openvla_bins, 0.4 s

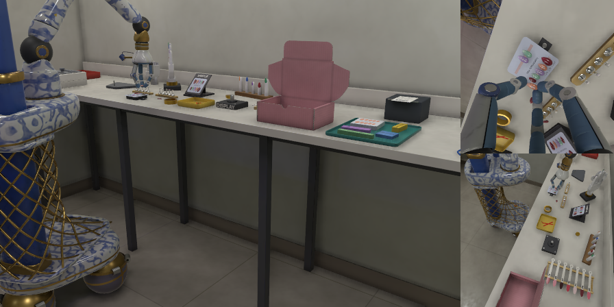R -387 -307 1942, -2 97 25, 57 -19 80, 14, tips 0 -28 147, 8 4 147, -7 5 147. Base. Camera 1153, -1 -95 -30

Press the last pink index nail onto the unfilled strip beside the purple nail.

112 143 116 137 138 125 21 128 128 128 128 128 128 128 128 128 128 128 128
